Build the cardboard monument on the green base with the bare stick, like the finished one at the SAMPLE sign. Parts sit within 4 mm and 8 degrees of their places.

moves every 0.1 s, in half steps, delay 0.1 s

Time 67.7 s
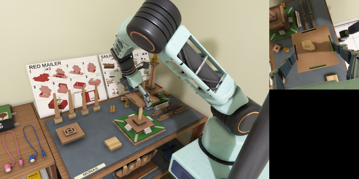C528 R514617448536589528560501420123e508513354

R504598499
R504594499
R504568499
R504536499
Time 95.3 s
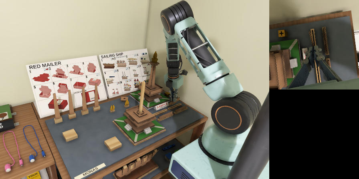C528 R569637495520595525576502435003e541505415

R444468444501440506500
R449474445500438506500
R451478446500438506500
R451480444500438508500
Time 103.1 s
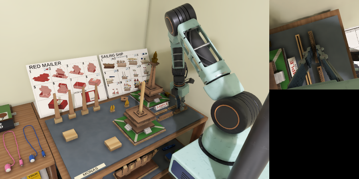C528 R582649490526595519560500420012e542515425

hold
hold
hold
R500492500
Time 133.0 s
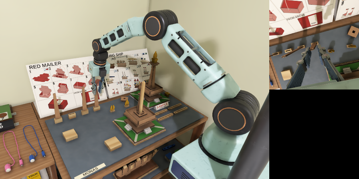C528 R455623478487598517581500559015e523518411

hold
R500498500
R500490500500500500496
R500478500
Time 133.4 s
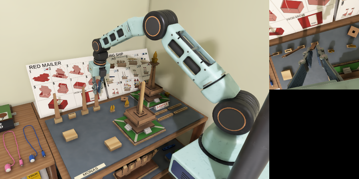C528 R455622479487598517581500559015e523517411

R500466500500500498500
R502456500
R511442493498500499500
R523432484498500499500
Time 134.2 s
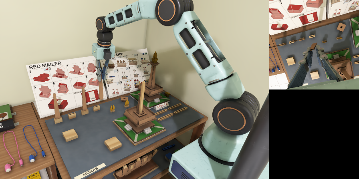C528 R466593471492599512581500559015e533501403

R559398471487500491500
R560400475487500491500
R563400474489500490500
R565408471492500492500
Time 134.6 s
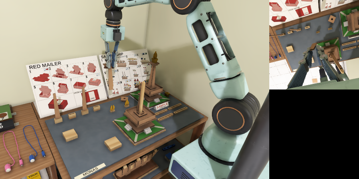C528 R479571465497600504581500559015e542494398

R562424470495500495500
R561448470495500497500
R559482462
R554516453
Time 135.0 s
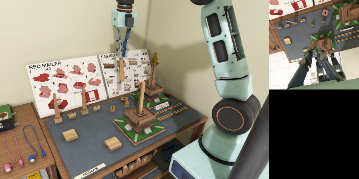C528 R492560458499600501581500559015e552486391

R554546437
R555564424
R555578418
R552582421
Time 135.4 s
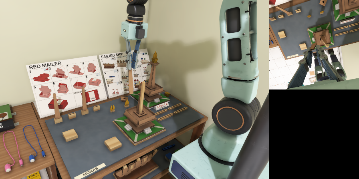C528 R504573442499600501581500559015e563480379

R550580436
R548576453
R544556485502500501500
R539542515508500506500
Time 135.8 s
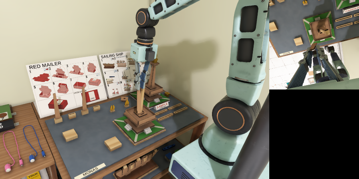C528 R514588432499600502581500559015e569478373

R534530545513500509500
R528524561515500511500
R519524551513500509500
R510524531510498506500
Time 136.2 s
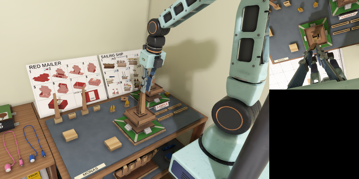C528 R520595443491599511581500559015e570478374

R505516513507500502500
R501508504
hold
R500500500
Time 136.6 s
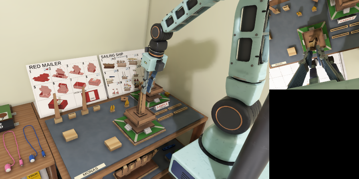C528 R521597444490599514581499559015e570478375

hold
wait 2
R500502500
R500504500
R500506500
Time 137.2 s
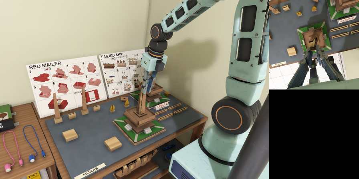C528 R521597444490599514581499559015e570478375

R498506500
R500506500
R500508500
R500510500
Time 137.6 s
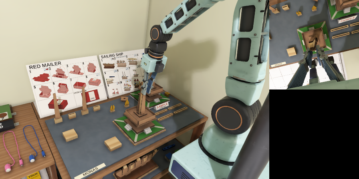C528 R521599444490599514581499559015e569478376

R500512500
R500512500
R500512500
R500510500
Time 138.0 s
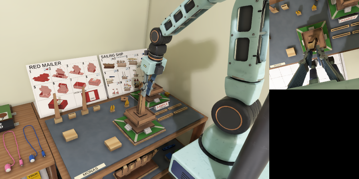C528 R521601445490599514581499559015e568479377

R500510500
R500506500
R500504500
hold
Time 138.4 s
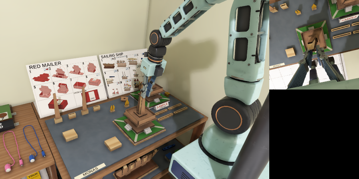C528 R521603445490599514581499559015e567479378

hold
R500500500500500500512
hold
hold
hold
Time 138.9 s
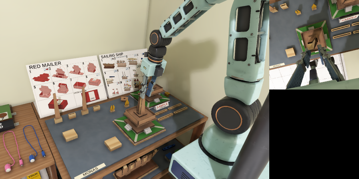C528 R521603445490599514581499559027e568479378

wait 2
R506496492
R510492483
R504498474
R490512468
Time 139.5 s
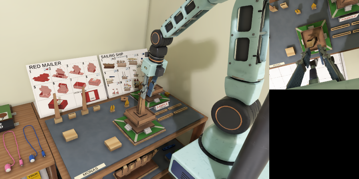C528 R522602442490598514581499559027e570478375

R465536459
R441558453
R422568454500500500500
R412564463503500503500
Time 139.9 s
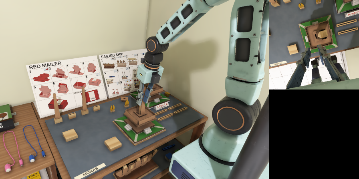C528 R513611433491599514581499559027e561480379

R398550472505500505500
R390534483505500505500
R381524493505500505500
R383514501506500507500
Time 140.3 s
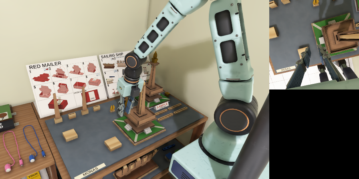C528 R490621428488598517581499559027e544487382

R382504507506500507500
R383498511508500506500
R382494516508500508500
R380492516508498508500
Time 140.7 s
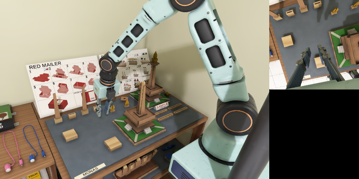C528 R464622429485596522581499559027e529495382

R385490517508500506500
R381490520508500506500
R383492519506500507500
R386494521506500507500
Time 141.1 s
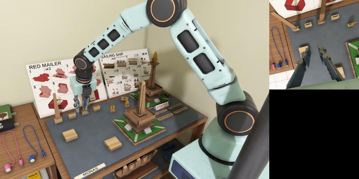C528 R438621433481594527581499559027e516507383

R396496522506500507500
R413498522505498505500
R437502520
R459504517503500503500
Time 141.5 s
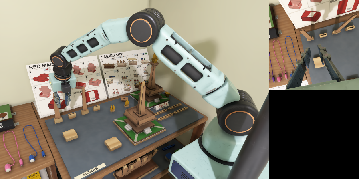C528 R417620438479593530580499559027e506521385

R482502511
R495500505
hold
hold
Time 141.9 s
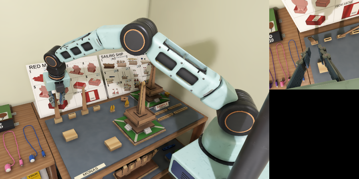C528 R414621440478592531581499559027e505523386

R494506508
R487512516
R487516520
R486512518
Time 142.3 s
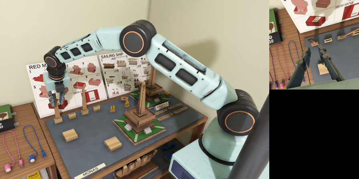C528 R412622442478592531581499559027e503527388

R489508513
R494506508
R497502505
hold
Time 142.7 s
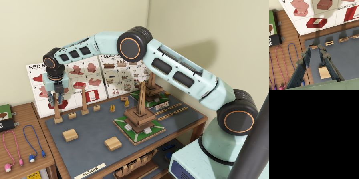C528 R410624444478592531581500559027e502530389

hold
R500500500500500500485
hold
hold
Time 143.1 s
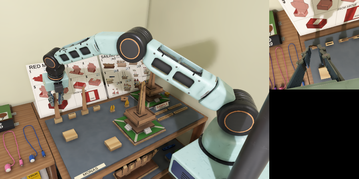C528 R410624444478592531581500559016e502530389

hold
R500498500
R500490500500500500496
R500478500
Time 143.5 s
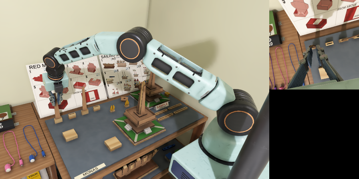C528 R410623444478592531581500559015e503530389

R500464500
R504456501500502500500
R521450501500510500500
R546448503500520498500
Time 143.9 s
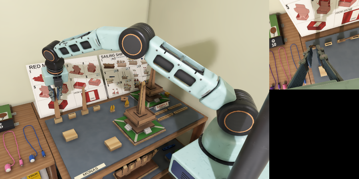C528 R412614445478592532582500557015e505524388

R578448505500532498500
R605448506498544499500
R618456503498552499500
R626468501498558499500
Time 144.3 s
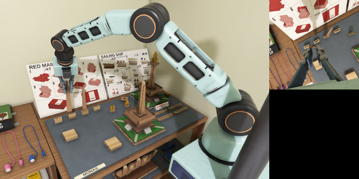C528 R432603446488593536595501530015e514508382

R624476499497560497500
R622480500497562497500
R621482498498564499500
R621486498500564498500
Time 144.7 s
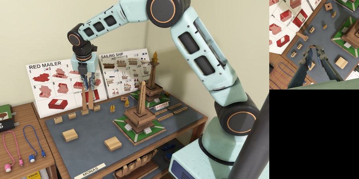C528 R459599446505593536599501485015e523498375

R623486498500562498500
R626486499498562499500
R626488499498560499500
R628490498498558499500
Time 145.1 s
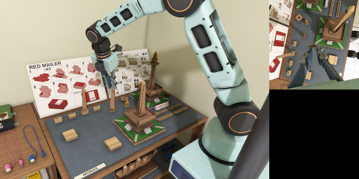C528 R486595445519594530582501443015e532491372

R617496497498546499500
R603500499498538499500
R574506500500526498500e517490496
R544512501500516498500
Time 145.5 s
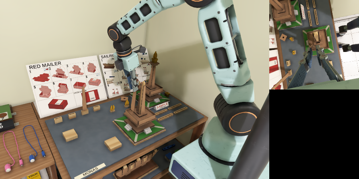C528 R508595445526594522563501422015e541486372

R520510499
R509504502
R502500501
hold
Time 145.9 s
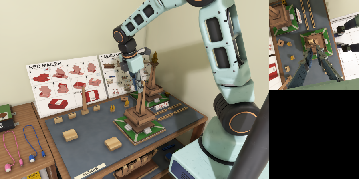C528 R510596445528594521560500420015e540486372

hold
R502502501
R505506503
R505508503
R500510500
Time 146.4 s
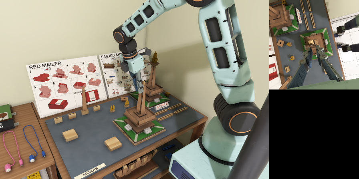C528 R511597445528594521560500420015e540487372

R498512500
R498512500
R500510500
R502510500
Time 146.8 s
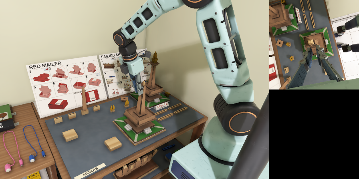C528 R511600445528594521560500420015e539487372

R500510500
R500512500
R500512500
R500510500
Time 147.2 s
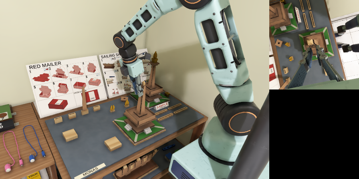C528 R511602445528594521560500420015e537488373

R500506500
R500504498
hold
hold
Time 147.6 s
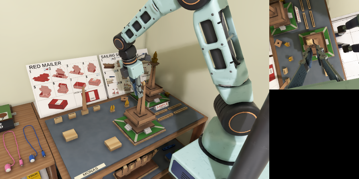C528 R511603445528594521560500420015e537488373

R500500500
R500500500498500500512
hold
hold
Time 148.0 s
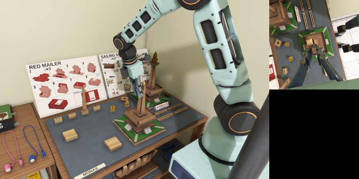C528 R511603445528594521560500420021e537488373

hold
hold
hold
R492494494
R481490488500498500500
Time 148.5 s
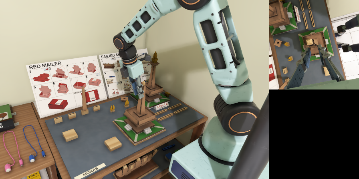C528 R510603445528594520560500420027e537488373

R455492485500484500500
R431498489500468500500
R415508499502454500500
R405520508502444500500
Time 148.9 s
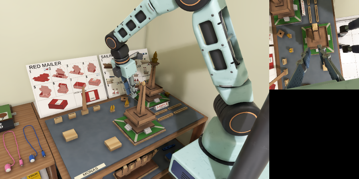C528 R497603443523594526576500435027e534490371

R408526513502440500500
R416528517502438500500
R423526522502438501500
R425524521502438501500
